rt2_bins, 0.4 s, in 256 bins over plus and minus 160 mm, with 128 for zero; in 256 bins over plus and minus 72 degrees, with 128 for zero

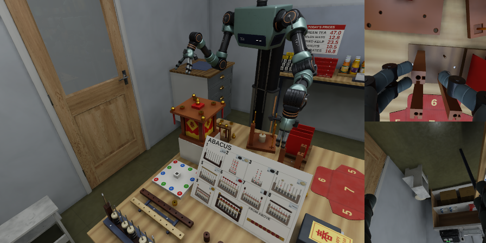R 542 -238 378, 56 0 -83, 0 100 0, 126, tips 0 -75 146, 12 74 147, -12 74 147. L 519 548 183, 0 -3 -100, -95 -32 1, 34, tips 0 26 145, 12 -25 147, -12 -25 147. Base. Camera 1302 937 795, -45 -73 -52, -82 56 -8

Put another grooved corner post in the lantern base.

0 128 128 128 128 128 128 0 128 128 128 128 128 128 128 128 128 129 136 119 130 129 126 187 128 128 128 128 128 128 128 128 128 128 128 128
